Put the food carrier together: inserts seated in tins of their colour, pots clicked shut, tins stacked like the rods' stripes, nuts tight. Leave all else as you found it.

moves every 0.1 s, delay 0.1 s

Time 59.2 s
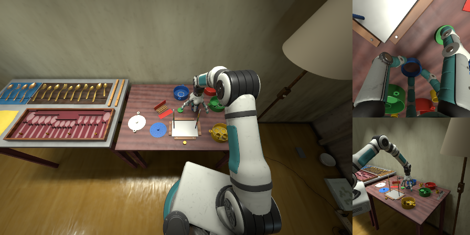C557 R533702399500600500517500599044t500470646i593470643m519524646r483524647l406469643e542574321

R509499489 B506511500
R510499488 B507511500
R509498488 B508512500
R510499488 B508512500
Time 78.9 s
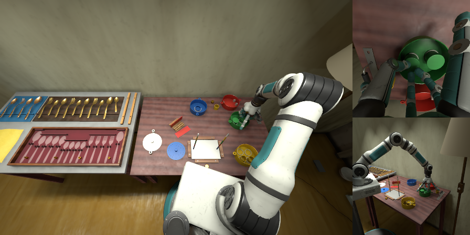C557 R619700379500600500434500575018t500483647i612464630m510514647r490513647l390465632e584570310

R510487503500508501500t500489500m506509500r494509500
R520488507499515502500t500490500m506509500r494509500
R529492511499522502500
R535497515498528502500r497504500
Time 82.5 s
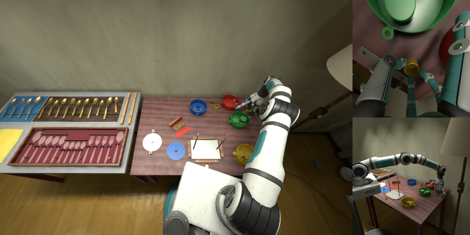C557 R637707402491600497515505599032t500476647i612464630m515520647r486519648l390465632e595609322

R499498499i494502505l503501503
R499493499i494502505m497496498r503496498l505501504
R500486498i494502505l504501503
R499476496i494502505
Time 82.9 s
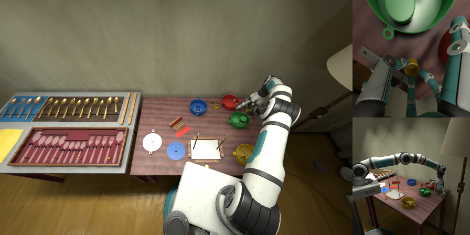C557 R637704402491600497515505599032t500477646i606466635m515520647r486519647l395466636e595606321

R497468492500502500500i494502504l503501502
R493467484500507500500i494502504l504501503
R489471474501511500500i494502504l504501503
R486479466501514500500i494502504m497495498
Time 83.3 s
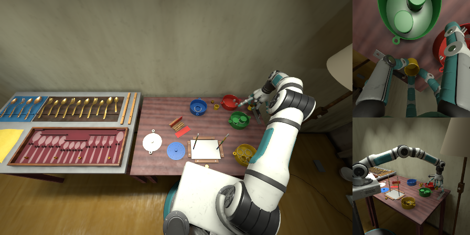C557 R634692395491600498525504597032t500477646i599468640m515520647r486519647l399467639e592587316

R484489460500517500500i495502503l501500500
R482497457500518501500
R481499456501519501500
R481499455501519501500l503501502
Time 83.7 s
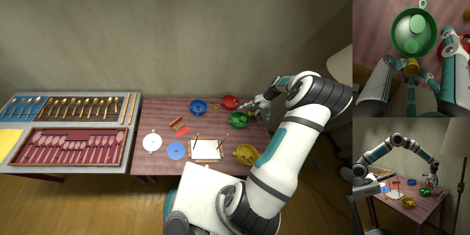C557 R627689378491600503550502586031t500477647i594470643m515520647r486519647l401467640e588567306

R481499455500518502500l505502503
R481500455500518502500
R482500456500519502500
R482499456500519502500
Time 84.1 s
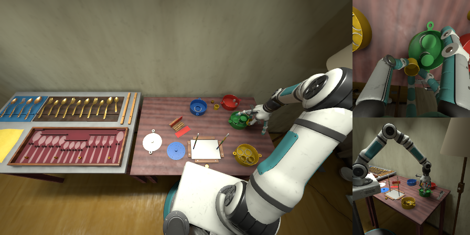C557 R618689358490599507573503568031t500477647i594470643m515520647r486519647l405469642e584555295

R481499456500518502500
R481500456500518502500
R482500456500518503500
R482500457501518503500
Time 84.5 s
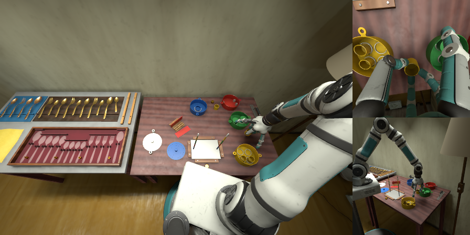C557 R610689339489599511589505545031t500477647i594470643m515520647r486519647l405469642e580546284

R482500457501518503500
R483502460500517503500
R486506466500514502500
R490510477500509502500
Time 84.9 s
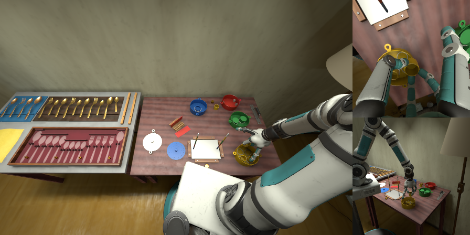C557 R603690322489598515597508521031t500477647i594470643m515520647r486519647l405469642e576541275

R496511489499504501500
R499508496
R500503499
hold
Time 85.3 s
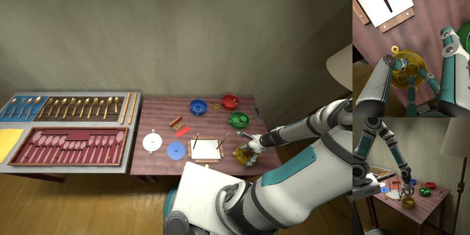C557 R602694319488598514598509517031t500477647i594470643m515520647r486519647l405469642e578542276

hold
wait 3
R500503499501500500500
R500508499
R500515498501501500500
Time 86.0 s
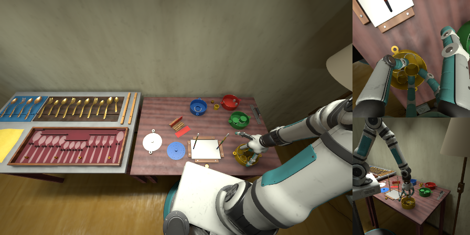C557 R602695319488598515598509517031t500477647i594470643m515520647r486519647l405469642e579543277

R499520498
R499519498501500500500
R500515499
R500511499
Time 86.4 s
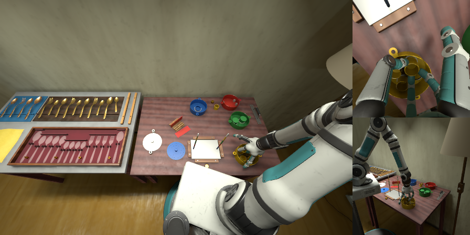C557 R601703319488598516598509517031t500477647i594470643m515520647r486519647l405469642e585547283

R500507499
R500503499
hold
hold
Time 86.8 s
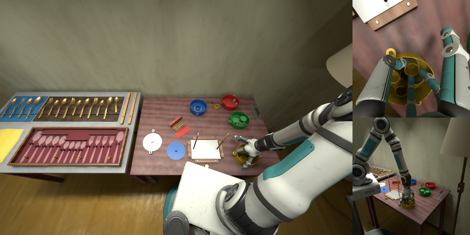C557 R602706319488598516598509517031t500477647i594470643m515520647r486519647l405469642e586549284

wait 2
Rt500503499m498498499r501498499
R500500499t500499500m500499500r500499500
Rm500501500r500501500
R500499499m501501500r500501500
R500494500t500500499r499502500
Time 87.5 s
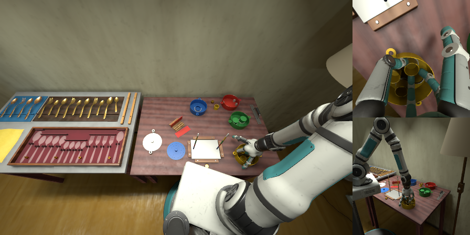C557 R602706319488598516598509517033t500476647i594470643m515521647r486520647l405469642e586549284

R500488500t500499500m501501500
R499478500t500498500m501502500r499502500
R498470503500497499500
R495471517500489497500t500498500i509497494m500501500r499501500l491497494
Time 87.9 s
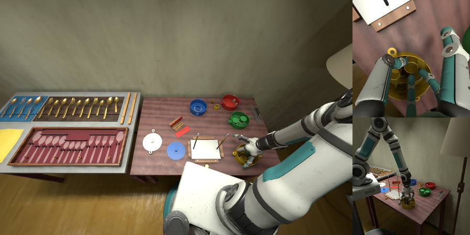C557 R601699319488598516598509517037t500474647i594470643m516522647r485521647l405469642e580543278

R490478533500480494500i513496492m500499500l487496491
R487487544500473492500i514495490l487496491
R486495549499470492500i511496491l490497492
R486499550499469492500i505498495l493498494
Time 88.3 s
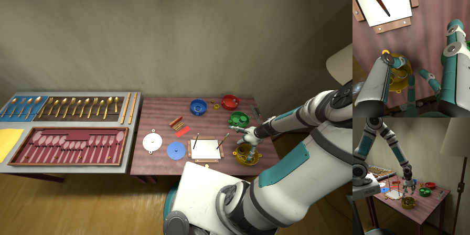C557 R597691335493599513587499549038t500473647i607465634m517522647r484522647l393465634e572543283

R486500550499469492500i507498493
R486499549498469493500
R485499549498469493500
R485499549498469493500i504499496
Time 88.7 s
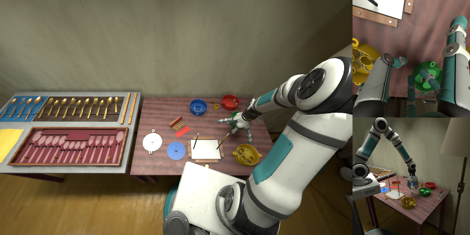C557 R591691357500600508554493584038t500473647i609465633m516522647r484522647l388464630e568549295

R486499549497469494500
R486499550496469494500i504498496
R486499550495470494500i504498496
R486499549495470495500
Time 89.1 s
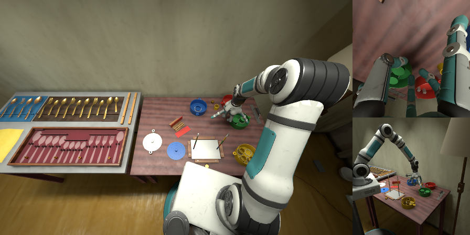C557 R584691380508600503508496600038t500473647i609465632m516522647r484522647l388464630e563559308

R486499548495469495500i504499496
R487502546494471496500
R488507542494474496500
R492515531496481497500
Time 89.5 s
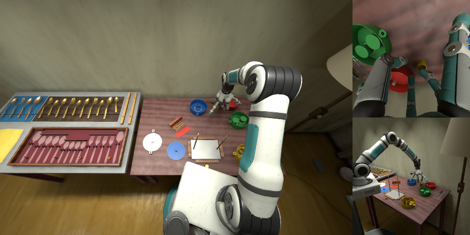C557 R578692401514599498463507593038t500473647i610464631m516522647r484522647l388464630e559574321

R495520518498488499500
R498518507
R500511501501499500500
R501505499
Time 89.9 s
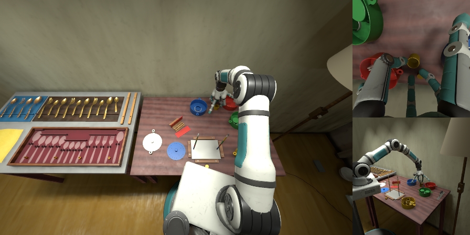C557 R576700408517599497449511585038t500473647i611464631m516522647r484522647l388464630e558582325

hold
hold
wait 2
R501501499t500497500m501503500r498502500
R501504499t500496500m502503500r498503500
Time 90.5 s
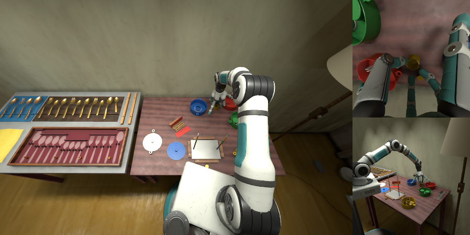C557 R576701408517599498449511585038t500473647i611464631m516522647r484522647l388464630e558582325

R501509499
R500512499
R500510499r499501500
R501505499
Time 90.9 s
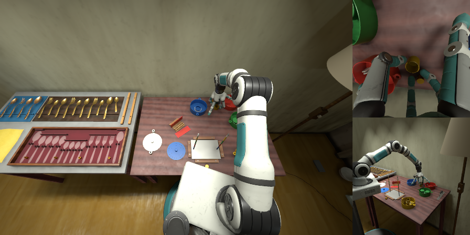C557 R576706408517599498449511585045t500469647i611464631m518524647r482525647l388464630e558585327

R501502499
hold
hold
hold
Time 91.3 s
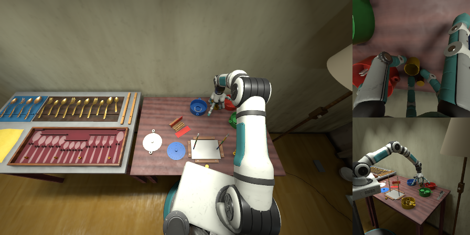C557 R576707409517599498449511585046t500469647i611464631m518525647r482525647l388464630e558586327

Rt500504500i502499498m497497500r502497500
R500500498t500505500m496496500r503495500
Rt500505500m496496500
Rt500505500m497495500r503495500
Rt500505500m497495500r504495500
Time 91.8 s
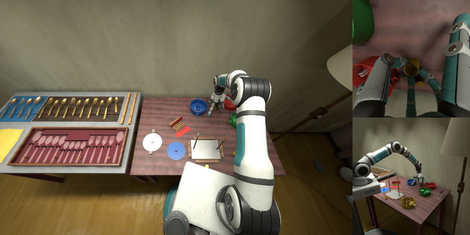C557 R576708408517599498449511585035t500475647i611464631m515521647r485521647l388464630e558586327

Rt500505500m497495500r504495500
Rt500502499m498498499r502498499
Rt500505497i500500499m497496497r503496497l502501502
Rt500507496i497501503m496495496l506502505
R501498499i495502504
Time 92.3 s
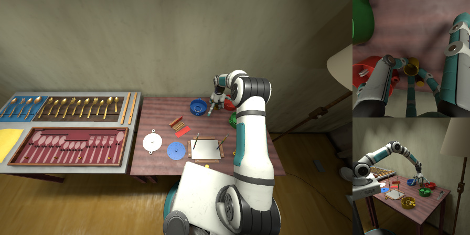C557 R576708408517599498449511585031t500476647i610464632m514519647r486519647l389464630e558586327

R501494499t500506497i495502504l506502505
R501490498i496501503m497495498l506502505
R502485494500499500500i494502504l506502504
R504480490501497500500i494502504l506502504
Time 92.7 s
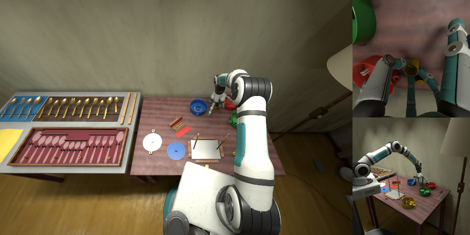C557 R576705408517599498449511585031t500476646i604466637m514519647r486519647l396467636e558583326

R506481485501496500500t500505498l507502504
R507485482500496500500i495502503l506502504
R506490485500496500500
R504494491i496501502l504501502
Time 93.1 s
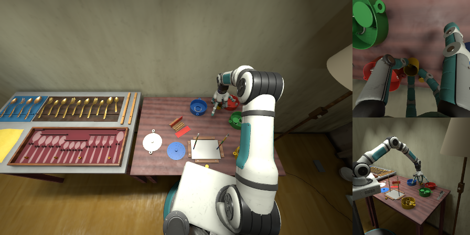C557 R579698402517599500444510582031t500476646i598468641m514519647r486519647l403469641e559574321

R502497495i496501502
hold
hold
hold
R502499499
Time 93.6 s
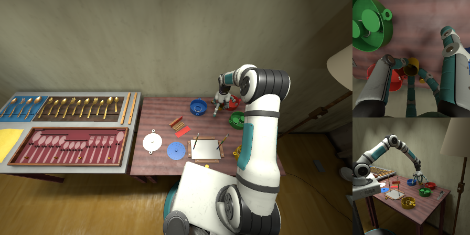C557 R579697400517599500443510582031t500476646i593470643m514519647r486519647l407470643e560573320

R503499500 B499501500
R504499500 B498503500
R504498500 B498504500
R505498500 B497505500
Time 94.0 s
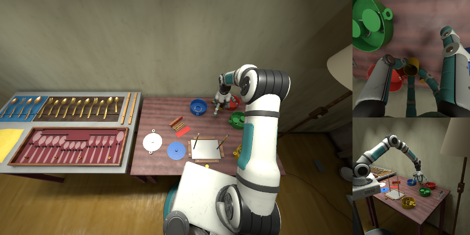C557 R580697401517599500443510582031t500476646i593470643m514519647r486519647l407470643e560573320

R508499500 B496506500
R509500500 B496507500
R509499501 B495508500
R510499502 B495509500
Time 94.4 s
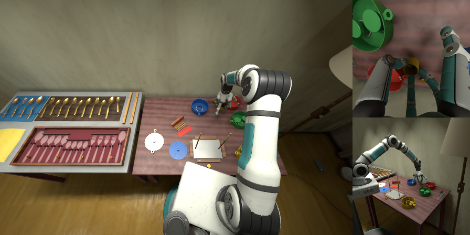C557 R584697401517599500443510582031t500476646i593470643m514519647r486519647l407470643e561574320

R511499502 B494509500
R512499502 B494510500
R513499501 B493511500
R513498502 B493512500
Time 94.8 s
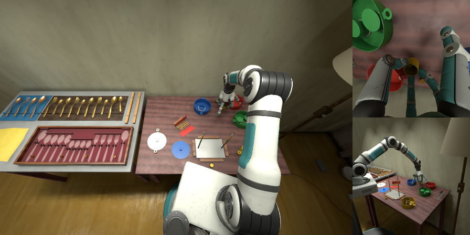C557 R589697403517599500443510582031t500476646i593470643m514519647r486519647l407470643e563576321

R514499502 B492512500
R515499502 B492512500
R516499502 B492513500
R516499502 B492514500
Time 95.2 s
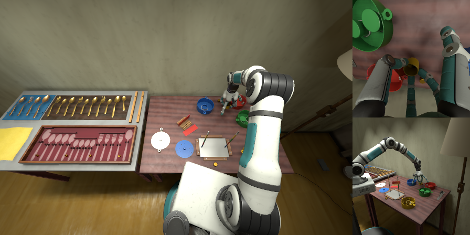C557 R595697404517599500443510582031t500476646i593470643m514519647r486519647l407470643e566578321

R516499503 B491514500
R516499503 B491514500
R516499502 B492514500
R517499502 B492514500
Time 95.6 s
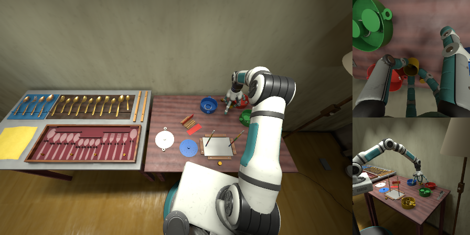C557 R602697406517599500443510582031t500476646i593470643m514519647r486519647l407470643e570580322

R517499503 B491514500
R516499502 B491514500
R515498502 B492513500
R516499502 B492513500
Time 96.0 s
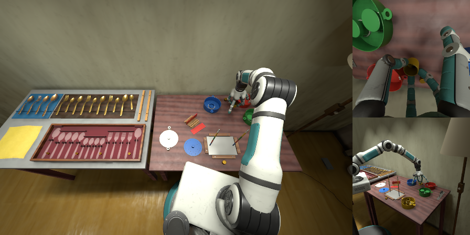C557 R609697407517599500443510582031t500476646i593470643m514519647r486519647l407470643e573583323

R516499503 B492513500
R514499503 B492513500
R513499502 B493512500
R513499501 B493511500
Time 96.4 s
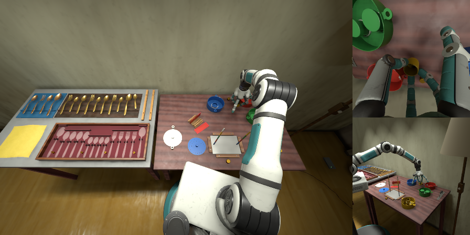C557 R615697409517599500443510581031t500476646i593470643m514519647r486519647l407470643e576587323

R513499502 B494510500
R511499501 B494510500
R510499501 B494509500
R509499501 B495508500
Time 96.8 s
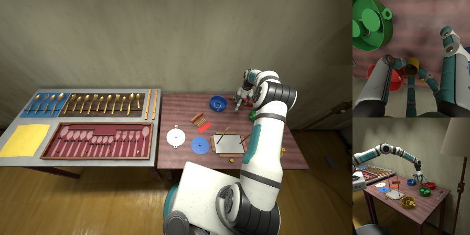C557 R620697410517599500443510581031t500476646i593470643m514519647r486519647l407470643e578590324

R509498501 B496507500
R507499500 B496506500
R506499500m497495497r503495497 B497505500
R505499500 B498504500
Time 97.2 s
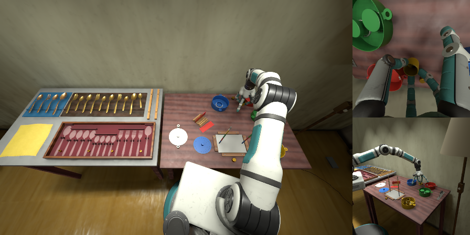C557 R624697411517599500443510582031t500476646i593470643m514519647r486519647l407470643e580592324

R504499500 B498503500
hold
hold
R501499499
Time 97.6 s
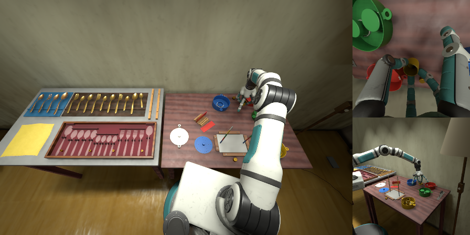C557 R625697411517599500443510582031t500476647i593470643m514519647r486519646l407470643e581593324

hold
hold
hold
R502497494500499500500
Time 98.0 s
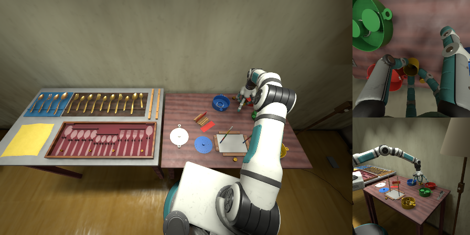C557 R625697411517599500443510582031t500476647i593470643m514519647r486519646l407470643e581593324

R504495489500497500500
R508493480501495500500
R512491470501493500500
R516489461500490499500r502496499
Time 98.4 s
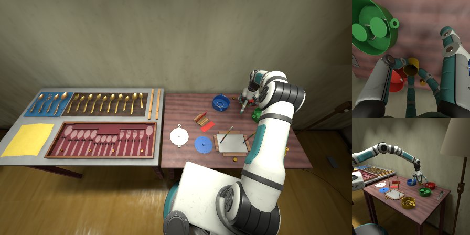C557 R628695403517599502437509577031t500476647i593470643m514519647r486519646l407470643e582583319

R519490454500488499500
R520491450501487499500
R520492449500487499500
R520494449500487499500
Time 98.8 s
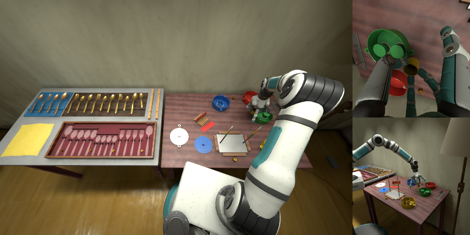C557 R637691382518598506423510564031t500476647i593470643m514519647r485519647l407470643e586567308

R520496449500487499500
R520497449500487498500
R520498449500487498500
R520499449500487498500
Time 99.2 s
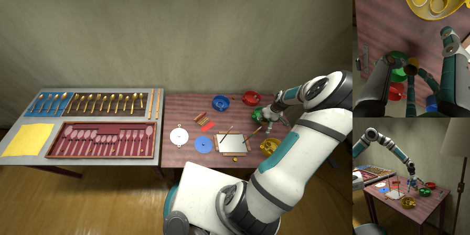C557 R646690360519598511412512547031t500476647i593470643m514519647r485519647l407470643e589558295

R520499449500487498500
R520500450500487498500
R519500452500487498500
R516503459500489498500
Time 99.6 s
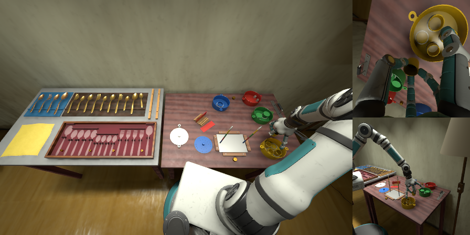C557 R655690338519597515405514528031t500476647i593470643m514519647r485519647l407470643e593553284

R512506468500491498500m498496498r504496497
R507508480
R503508492499498499500
R500506498
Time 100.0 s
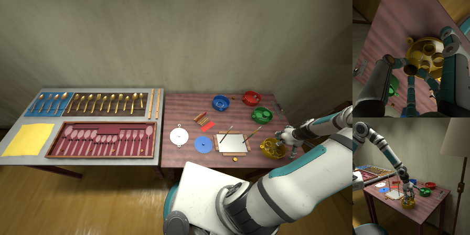C557 R659694329519597517403516520031t500476647i593470643m514519647r486519646l407470643e596553281

Rr502496499
Rt500504498i503499499m498497499r501497499l497499499
Ri504499498l496499498
Ri504499497l496499498
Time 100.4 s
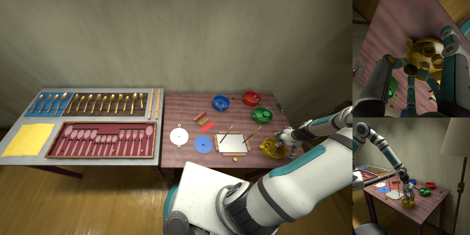C557 R659694329520597516403516520032t500476646i596469642m514519647r486519647l404469642e596553281

Ri503499498l497499498
hold
hold
hold
R499503499
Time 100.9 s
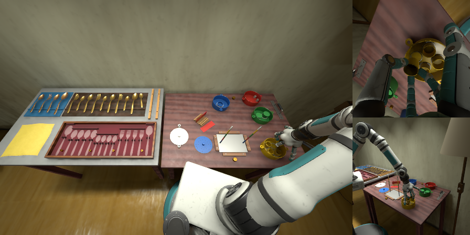C557 R659694329520597516403516520032t500476646i599468640m514519647r486519647l401468640e596553281

R499508499500500501500
R499515500
R499520500499500501500
R499519500
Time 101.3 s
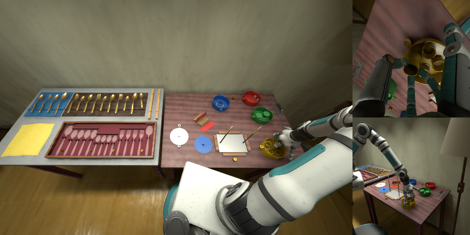C557 R659700329518597516403515520032t500476646i599468640m514519647r486519647l401468640e600557283

R499515499
R499510499
R499506499
R499503499
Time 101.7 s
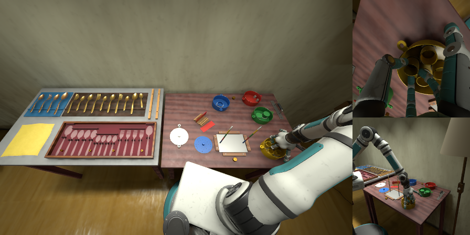C557 R659706329518597515403515519032t500476646i599468640m514519647r486519647l401468640e602560285

hold
hold
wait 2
Ri501500500m497497498l499500500
hold
